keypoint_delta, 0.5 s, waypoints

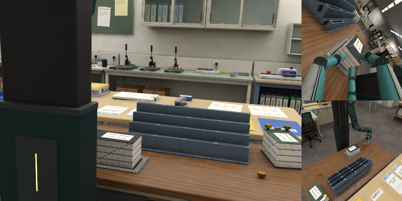R -277 328 1176, 92 34 -19, -6 -36 -93, 39, tips 0 -27 152, 24 14 152, -24 14 152. Base. Camera 461, 1 19 98, 100 -4 0

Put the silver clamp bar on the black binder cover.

R500454565446576479412605470t500500500i501500500m499501500 B500500500
